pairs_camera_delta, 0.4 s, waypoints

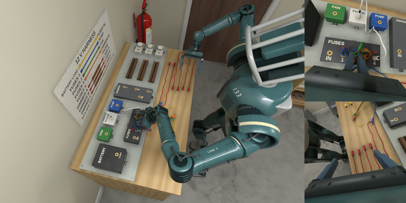R 247 -211 1158, -17 92 35, -96 -24 17, 110. L -76 115 1021, -56 29 78, 29 -81 51, 13. Base. Camera 1019, 1 -53 -85

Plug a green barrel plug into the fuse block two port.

R: position x=+0 y=+0 z=+0 | L: position x=-1 y=+5 z=+8 grip=-13 | base forward=-1 left=+0 turn_left=+0.0
